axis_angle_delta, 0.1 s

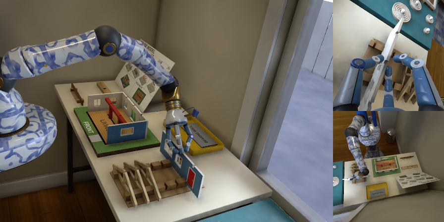R 630 -193 103, -5 -67 -74, -100 4 3, 25, tips 0 -21 147, 18 10 146, -18 10 147. Base. Camera 43 -1010 764, 47 76 -46, 88 -46 13

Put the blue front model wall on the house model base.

position: 0.0 -0.1 -1.6; rotation: 0.17 -0.62 0.77 0.1; gripper: 1.6; thumb: 0.0 0.5 0.0; index: -0.4 -0.3 0.0; middle: 0.5 -0.3 0.0
base: 0.0 0.0 0.0
